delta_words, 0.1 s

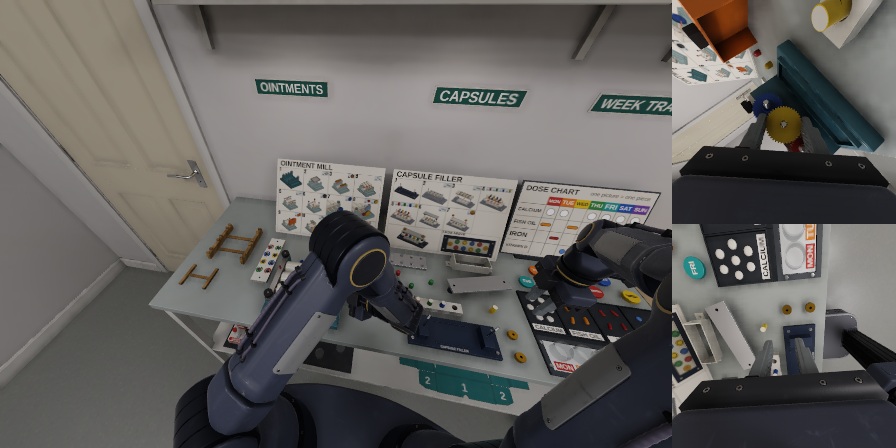R 491 534 275, -1 100 0, -18 0 -98, 31. L 4 621 375, -71 41 58, -13 73 -67, 49. Base. Camera 707, 0 69 72, 100 0 0

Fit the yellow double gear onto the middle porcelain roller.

R right 0 L left 6 down 1 away 2 tipaway 0 close 10 B500500500
